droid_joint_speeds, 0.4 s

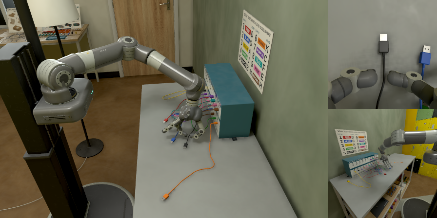R joints -48 88 -71 87 47 82 150, 629 5 32, -13 -22 -97, -90 44 2, 13, tips 0 -19 157, 30 125 157, 0 17 160, -30 125 157. Torso joints 889. Base. Camera 510 -1015 893, 0 83 -55, 100 -4 -5

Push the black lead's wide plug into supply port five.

[0.01, 0.01, 0.00, -0.02, -0.01, 0.01, 0.01, 0.91, 0.000, 0.000, 0.000, 0.000, 0.000, 0.000, 0.000, 0.000, 0.000, 0.000, 0.000, 0.000, 0.000, 0.000, 0.000, 0.000]
